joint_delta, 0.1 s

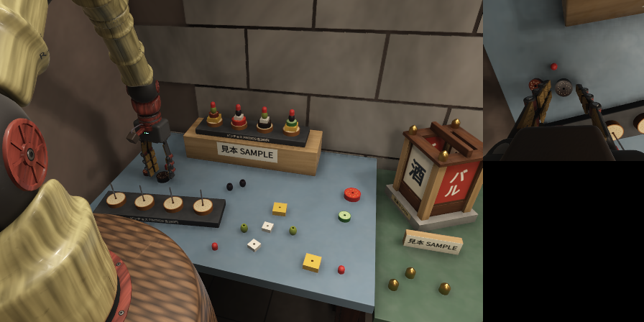R joints -26 59 26 62 0 32 29, 644 303 35, 0 0 -100, -5 -100 0, 56. Torso joints 416. Base. Camera -76 -282 685, 75 32 -58, 36 -93 -5

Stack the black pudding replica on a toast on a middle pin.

R499509503495496490509480 B500500500
